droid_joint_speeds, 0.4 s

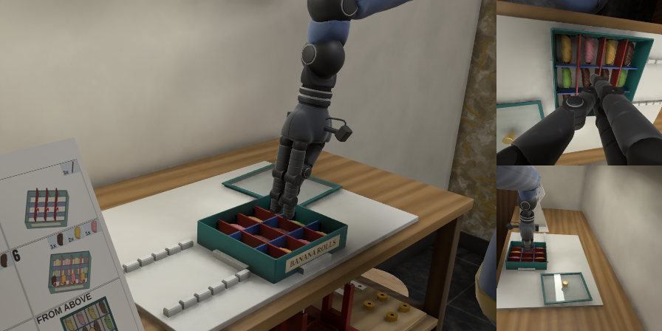R joints 98 41 -109 123 -65 -2 81, 614 -118 94, 0 17 -98, 1 98 17, 0, tips 0 28 173, 15 29 192, -15 29 192. Torso joints 660. Base. Camera -30 718 533, 63 -69 -34, -72 -69 5

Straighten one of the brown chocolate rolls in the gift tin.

[-0.02, 0.03, -0.02, 0.04, 0.02, -0.12, -0.01, 1.00, 0.000, -0.001, -0.003, 0.000, 0.003, 0.003, 0.000, 0.006, 0.000, 0.000, 0.000, 0.000, 0.000]
